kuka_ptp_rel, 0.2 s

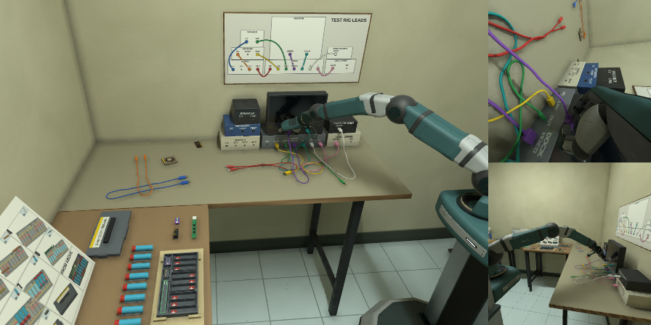R joints 56 64 52 11 -57, 504 -694 915, -18 -65 -74, 97 -24 -2, 7, tips 18 31 107, 18 62 108, 7 45 63. Torso joints 606. Base. Camera 900 759 1633, -11 -85 -51, -99 11 2

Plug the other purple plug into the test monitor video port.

PTP_REL {A1 0.16, A2 0.82, A3 -1.54, A4 0.73, A5 -0.09}
GRIP(0.0)
